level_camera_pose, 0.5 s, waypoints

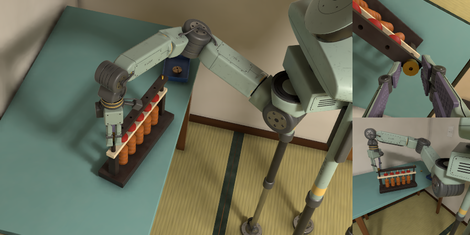R -97 1331 1081, 0 100 0, 19 0 -98, 35. Base. Camera 2300, 5 75 66, 100 -7 0
R476833520500600500519500402035 B500500500

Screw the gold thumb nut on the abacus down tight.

R476833520500600500518500402015
